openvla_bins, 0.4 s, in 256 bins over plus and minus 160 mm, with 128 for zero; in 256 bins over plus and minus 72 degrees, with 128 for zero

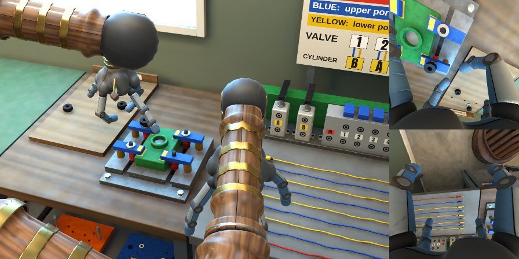R 93 176 966, 3 79 61, -34 -57 75, 195, tips 0 -110 179, 109 0 179, 0 109 179, -109 0 179. L -222 -43 1414, 1 79 62, -65 48 -60, 38, tips 0 29 163, 146 0 158, 0 -29 163, -145 0 158. Base. Camera 952, -3 -79 -61

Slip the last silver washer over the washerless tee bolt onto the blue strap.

128 128 128 128 128 128 255 128 128 128 128 128 128 128 128 128 128 128 128 101 87 187 128 131 129 50 128 128 128 128 128 128 128 128 128 128 128 128 128 128 128
